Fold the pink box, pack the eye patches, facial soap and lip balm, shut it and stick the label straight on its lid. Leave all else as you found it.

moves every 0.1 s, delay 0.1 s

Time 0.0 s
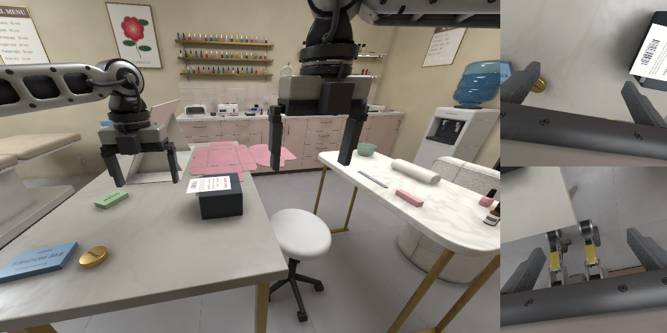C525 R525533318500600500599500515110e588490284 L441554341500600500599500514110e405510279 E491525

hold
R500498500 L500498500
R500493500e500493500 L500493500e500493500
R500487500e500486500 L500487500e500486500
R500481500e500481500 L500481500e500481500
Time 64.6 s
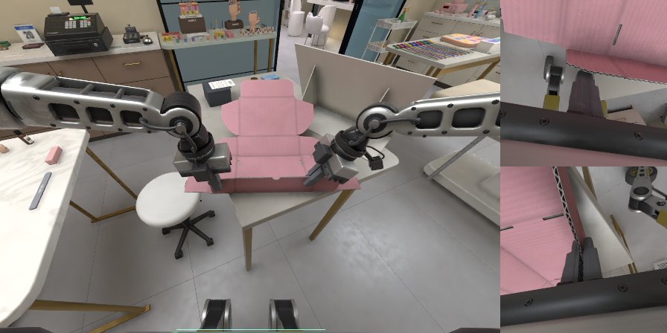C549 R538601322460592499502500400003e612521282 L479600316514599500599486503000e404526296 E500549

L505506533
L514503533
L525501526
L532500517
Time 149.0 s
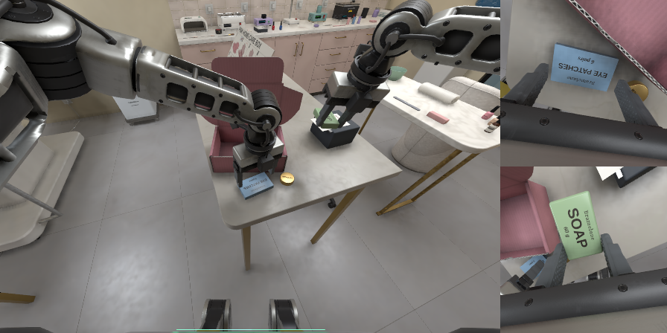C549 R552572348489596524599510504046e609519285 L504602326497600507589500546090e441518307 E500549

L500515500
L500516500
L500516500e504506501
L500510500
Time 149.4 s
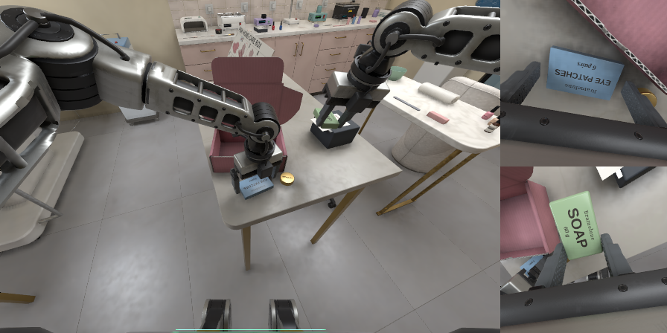C549 R552572348489596524599510504046e609519285 L504608326497600506589500546110e443522308 E500549

hold
hold
hold
L500500500500501500482
hold
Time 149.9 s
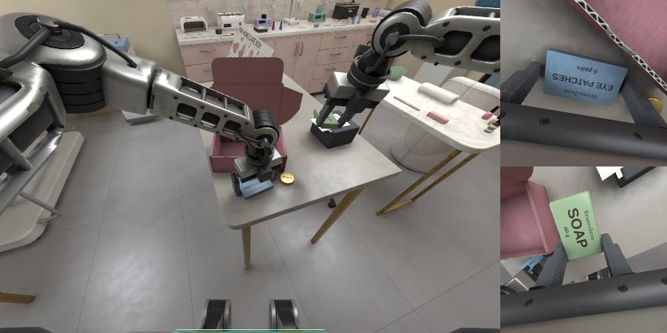C549 R552572348489596524599510504046e609519285 L504611326497600507589500546110e443523308 E500549

hold
hold
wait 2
L500489500
L500470500
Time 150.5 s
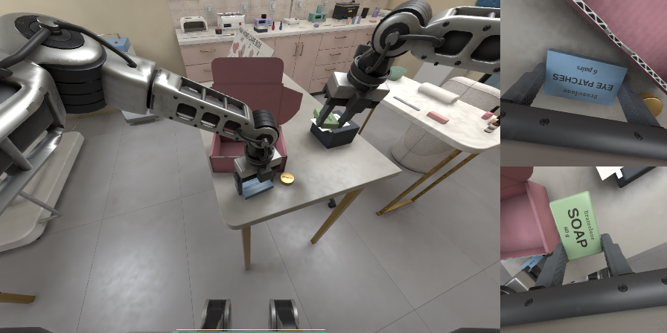C549 R552572348489596524599510504046e609519285 L504611326497600507589500545094e443523308 E500549

L500456500
L499451501
L495455508500504500500
L488462520500511500500
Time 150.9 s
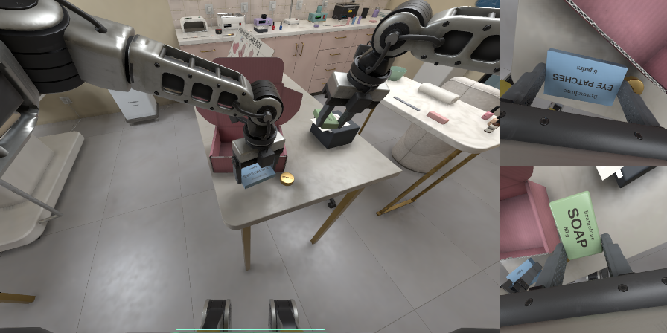C549 R552572348489596524599510504046e609519285 L504594326497600507589500545094e440514306 E500549

L481474532499518500500
L476488542499523500500
L476505542500523500500
L480519535500519500500
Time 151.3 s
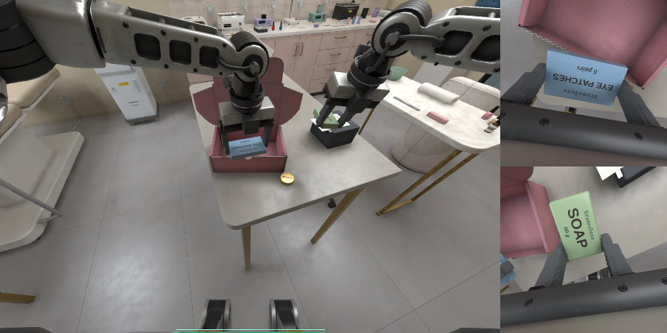C549 R552572348489596524599510504046e609519285 L496582340499600507598500522094e433513305 E500549

L487530522500512500500e500518504
L494538509501505500500
L499540502501502500500
L501538500
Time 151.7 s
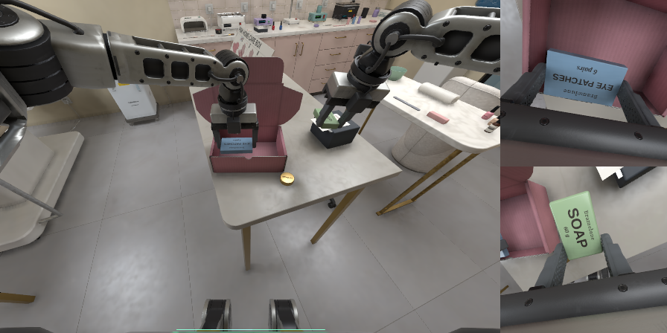C549 R552572348489596524599510504046e609519284 L490594350500600507600499503094e432521306 E500549

L501532500
L500524500
L500514500
hold
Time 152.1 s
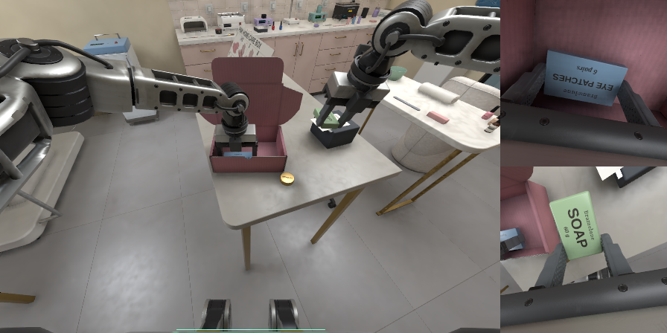C549 R552572348489596524599510504046e609519284 L490609350500600507600500502094e434529308 E500549

hold
hold
L500500500500500500513
hold
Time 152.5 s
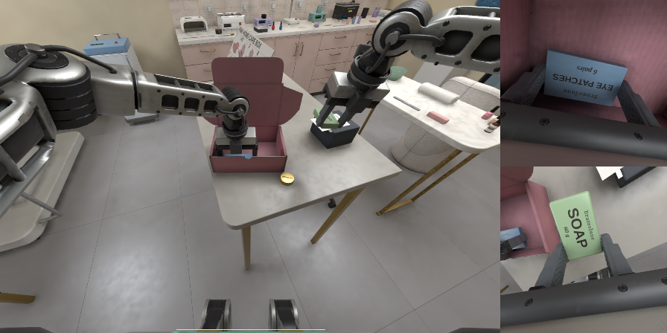C549 R552572348489596524599510504046e609519285 L490610350500600507600500502094e434529308 E500549

hold
L500500499
L500490499
L500471500
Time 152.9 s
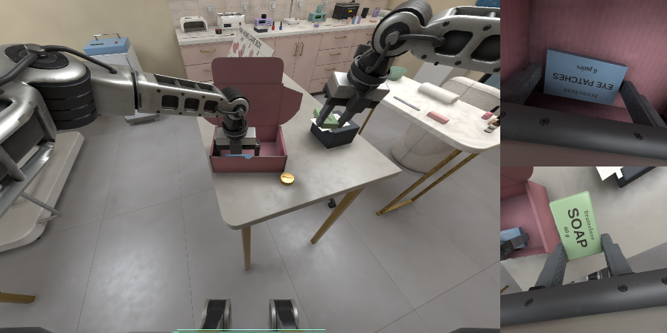C549 R552572348489596524599510504046e609519284 L490610350500600507600500502107e434529308 E500549

L500458500
L499456500
L495458500501500500500e492474494
L486460499502500499500
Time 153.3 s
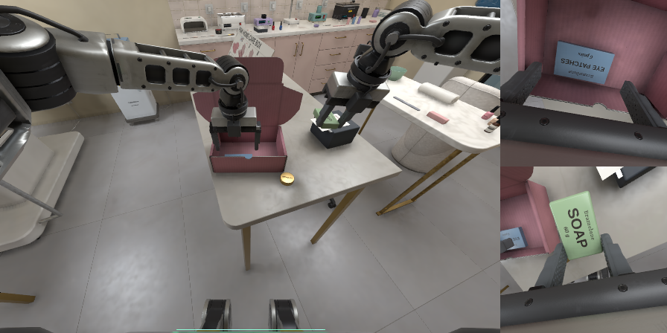C549 R552572348489596524599510504046e609519285 L490592350500600508600499502107e432521307 E500549

L473468497504500498500
L460480496506501496500
L452489496507501495500
L450491495508501495500
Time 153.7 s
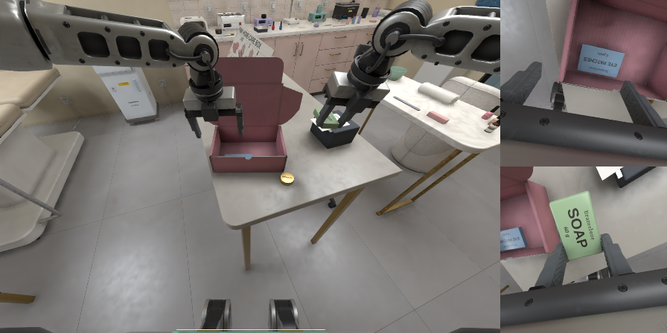C549 R552572348489596524599510504046e609519284 L476580349505599515600495501107e418513301 E500549

L451492495508501495500
L451492495508501496500
R488502503499500499500 L450492495508501496500e457506461
R466505510499501497500 L450491496508501495500e460507457
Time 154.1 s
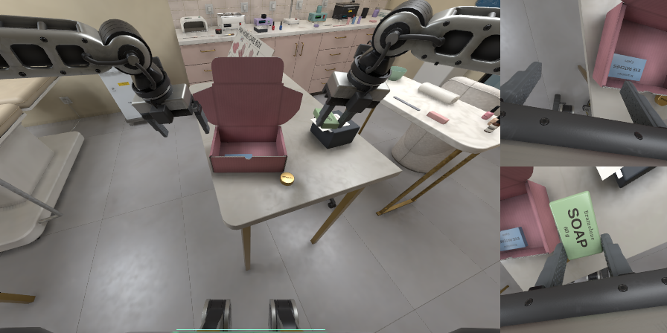C549 R551572349489596524599510504046e609519285 L454576346512595528599488498107e395514287 E500549

R451508514499501496500 L461494497506501496500e472509467
R447511515499501496500 L482498498
R449514516499501496500 L497500500
R450515516499500497500
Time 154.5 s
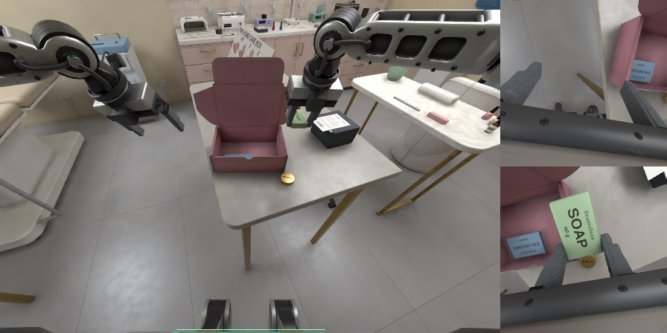C549 R531576354495598522600504502046e593518297 L441574345517592534598483496107e383517273 E500549

R455520513500500497500
R467529509
R482538506500500499500
R494542503
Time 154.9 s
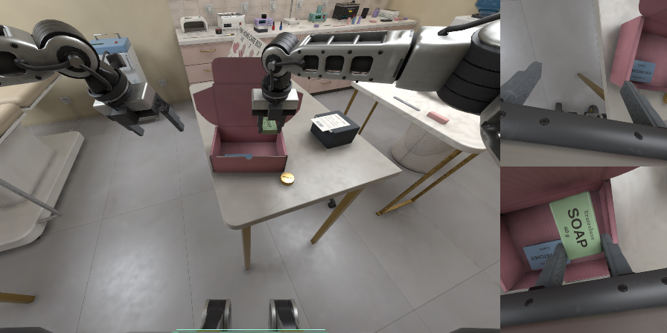C549 R514587359499598521600500502046e573522306 L441574345517592534599484496107e383517273 E500549

R499541500
R500537500
R500531500
R500524500
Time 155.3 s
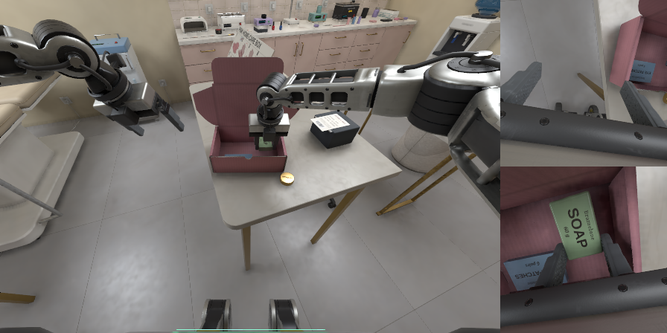C549 R513604360500598520600500502046e570532308 L441574345517592534599484496107e383517273 E500549

R501514500
R500506499
R500500500
hold
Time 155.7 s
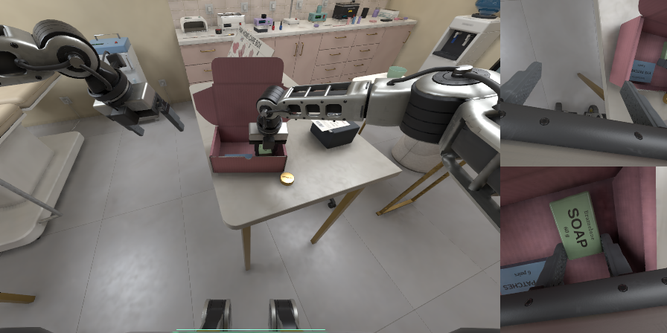C549 R513610360500598521600500502046e569535308 L441574345517592534599484496107e383517273 E500549

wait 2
R500500500500500500512
hold
R500497500
R500479500
